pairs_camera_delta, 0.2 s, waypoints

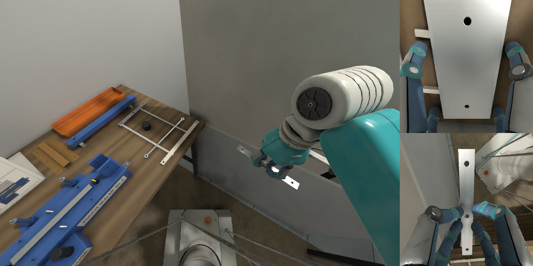R 173 78 344, 1 57 82, -100 7 -4, 20, tips 0 -14 122, 19 0 123, 0 19 123, -16 0 123. L -610 414 246, 0 58 81, 94 -28 21, 126, tips 0 73 123, 73 0 123, 0 -73 123, -73 0 123. Base. Head 0 55. Camera 453, 0 -57 -82

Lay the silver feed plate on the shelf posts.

R: position x=+0 y=+0 z=+0 grip=-15 thumb thumb_x=+0 thumb_y=+8 thumb_z=-4 index index_x=-13 index_y=+0 index_z=-6 middle middle_x=+0 middle_y=-13 middle_z=-6 ring ring_x=+13 ring_y=+0 ring_z=-6 | L: position x=+1 y=+1 z=+0 rotation rx=+0.5 ry=+0.0 rz=+0.0 grip=-3 thumb thumb_x=+0 thumb_y=-5 thumb_z=+0 index index_x=-5 index_y=+0 index_z=+0 middle middle_x=+0 middle_y=+5 middle_z=+0 ring ring_x=+6 ring_y=+0 ring_z=+0 | base forward=+0 left=+0 turn_left=+0.0
